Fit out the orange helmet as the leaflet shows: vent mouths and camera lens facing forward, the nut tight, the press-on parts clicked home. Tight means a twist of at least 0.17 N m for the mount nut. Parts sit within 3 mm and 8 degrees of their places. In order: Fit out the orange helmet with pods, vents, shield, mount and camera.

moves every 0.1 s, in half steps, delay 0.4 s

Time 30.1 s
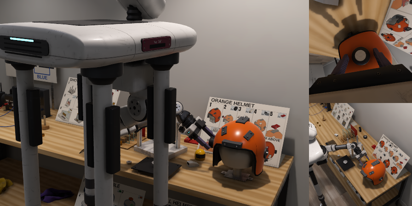C515 R569654649574563478547475585074e444638626

R489494583516492535500
R492498592518492536500
R491502599519492537500
R489506603521494539500
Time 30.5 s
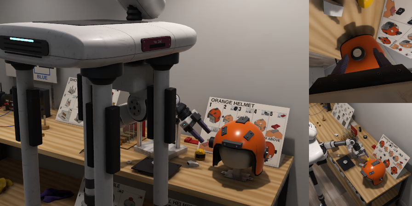C515 R562648657568571483547476585074e441631630

R485508607521498539500
R480512611522500537500
R476516613526502535500
R469520612528506536500
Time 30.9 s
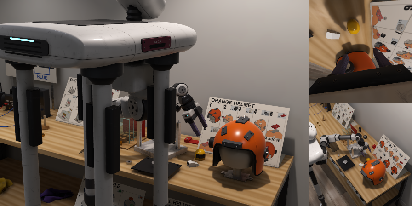C515 R560648677547588497549477584074e448613644

R463524613528508536500
R456528613529510535500
R452532612532514534500
R444534608532516534500
